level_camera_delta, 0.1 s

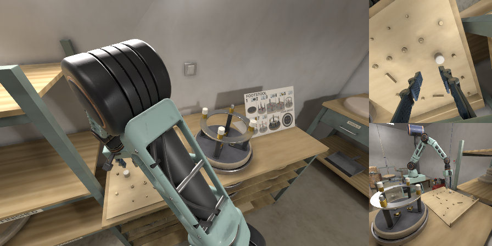R -265 577 425, -2 97 25, -100 0 -10, 46. Base. Camera 681, 0 61 79, 100 0 0

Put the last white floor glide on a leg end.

R474517494501500501500 B500500500
